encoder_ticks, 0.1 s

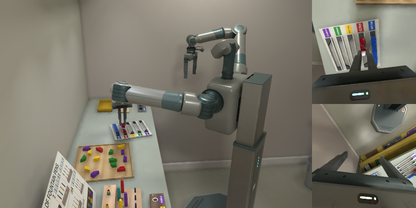R joints -18 132 29 116 -52 78 -141, 469 -359 304, 0 0 -100, 0 100 0, 128. L joints 101 32 -110 88 -81 76 -165, 671 199 65, 0 0 -100, 62 79 0, 19. Torso joints 648. Base. Camera -452 1459 886, 52 -77 -38, -83 -56 0
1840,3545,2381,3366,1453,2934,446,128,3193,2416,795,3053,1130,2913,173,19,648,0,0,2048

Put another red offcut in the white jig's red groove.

1840,3545,2381,3366,1454,2934,446,128,3180,2416,791,3056,1119,2901,178,0,648,0,0,2048
